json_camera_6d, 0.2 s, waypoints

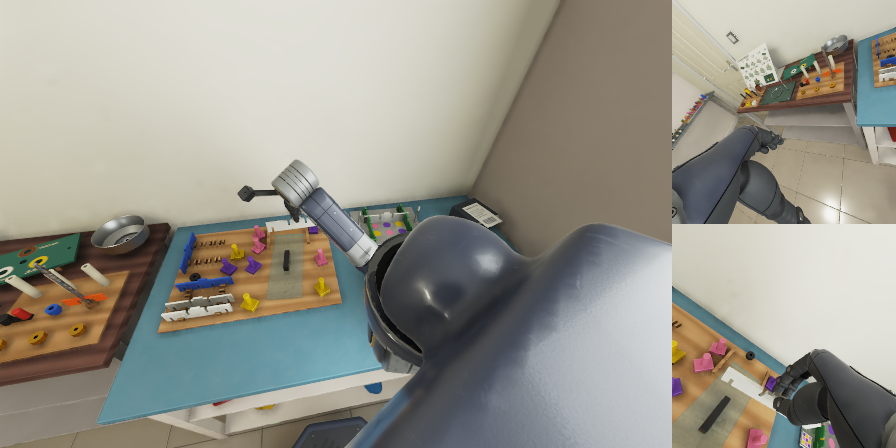R -111 -21 680, -2 66 75, -15 -74 65, 0, tips 15 40 124, 24 55 126, 6 55 125, -10 42 56, -22 41 51. L -497 363 83, 0 72 70, 79 43 -44, 96, tips 15 12 123, 21 -106 124, 4 -106 125, -13 -107 122, -28 -104 102. Base. Head -52 44. Camera 663, 0 -72 -70
{"right": {"position": [-0.111, -0.021, 0.680], "rotation": [-0.988, 0.103, -0.115, -0.153, -0.742, 0.652], "gripper": 0.000, "thumb": [0.015, 0.040, 0.124], "index": [0.024, 0.055, 0.126], "middle": [0.006, 0.055, 0.125], "ring": [-0.010, 0.042, 0.056], "little": [-0.022, 0.041, 0.051]}, "left": {"position": [-0.497, 0.363, 0.083], "rotation": [0.618, -0.547, 0.564, 0.786, 0.429, -0.445], "gripper": 0.096, "thumb": [0.015, 0.012, 0.123], "index": [0.021, -0.106, 0.124], "middle": [0.004, -0.106, 0.125], "ring": [-0.013, -0.107, 0.122], "little": [-0.028, -0.104, 0.102]}, "base": [0.000, 0.000, 0.000], "head": [-0.906, 0.769]}

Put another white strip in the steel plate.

{"right": {"position": [-0.032, -0.048, 0.706], "rotation": [-0.988, 0.100, -0.117, -0.152, -0.744, 0.650], "gripper": 0.000, "thumb": [0.017, 0.058, 0.118], "index": [0.022, 0.046, 0.122], "middle": [0.006, 0.048, 0.121], "ring": [-0.010, 0.042, 0.056], "little": [-0.021, 0.041, 0.051]}, "left": {"position": [-0.497, 0.363, 0.083], "rotation": [0.618, -0.547, 0.565, 0.786, 0.430, -0.444], "gripper": 0.096, "thumb": [0.015, 0.012, 0.123], "index": [0.021, -0.106, 0.124], "middle": [0.004, -0.106, 0.125], "ring": [-0.013, -0.107, 0.122], "little": [-0.028, -0.104, 0.102]}, "base": [0.000, 0.000, 0.000], "head": [-0.905, 0.769]}
